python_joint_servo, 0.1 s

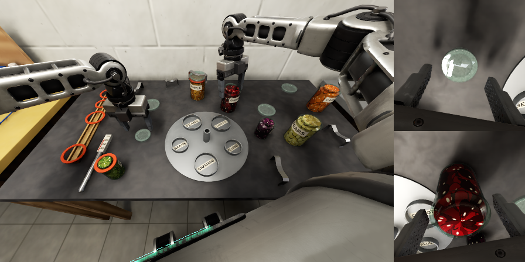R joints 95 43 -101 69 -81 96 12, 505 -319 94, -21 -5 -98, 22 -97 0, 88. L joints 90 21 -98 87 -90 82 46, 472 62 57, 0 0 -100, -34 -94 0, 73. Torso joints 407. Base. Head -20 52. Camera 111 -26 423, 58 -21 -78, -34 -94 0
right.servo_j([1.652, 0.758, -1.759, 1.203, -1.422, 1.676, 0.209])
right.gripper.move(0.088)
left.servo_j([1.569, 0.375, -1.717, 1.516, -1.568, 1.425, 0.799])
left.gripper.move(0.073)
torso.move(0.407)
base.move(0.000, 0.000, 0.000)
head.move(-0.352, 0.901)

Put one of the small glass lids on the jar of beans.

right.servo_j([1.663, 0.761, -1.756, 1.205, -1.419, 1.690, 0.208])
left.servo_j([1.560, 0.374, -1.722, 1.515, -1.576, 1.415, 0.799])
